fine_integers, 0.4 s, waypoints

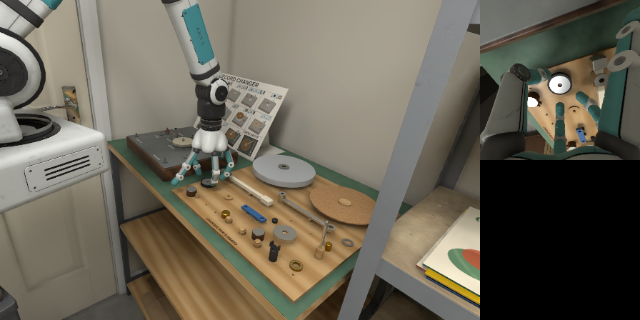R 476 -118 43, 0 0 -100, -4 -100 0, 60, tips 0 -38 147, 113 -37 129, 22 31 147, -22 31 147, -107 -35 134. Base. Camera -137 -542 436, 81 43 -41, 50 -86 8
47566,-11763,4315,31407,-608,-17,5985,0,-3789,14683,11298,-3688,12900,2210,3084,14666,-2229,3071,14666,-10702,-3512,13436,0,0,0

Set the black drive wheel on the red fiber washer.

47603,-11711,2439,31408,-608,-21,6022,0,-3822,14681,11220,-3637,12965,2228,3108,14661,-2236,3120,14661,-10970,-3606,13182,11,9,0
